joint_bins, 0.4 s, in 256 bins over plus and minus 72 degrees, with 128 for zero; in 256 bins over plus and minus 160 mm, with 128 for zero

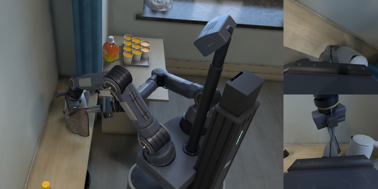R joints 5 102 72 106 7 -57 74, 454 265 234, 63 75 -21, 77 -64 0, 2. L joints -3 28 -15 95 148 -41 76, 532 347 215, 25 20 -95, 90 -41 15, 3. Torso joints 171. Camera -473 954 1403, 48 -56 -67, -71 -70 9

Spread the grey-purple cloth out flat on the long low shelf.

127 128 128 126 128 129 128 0 131 129 131 125 127 125 141 1 128
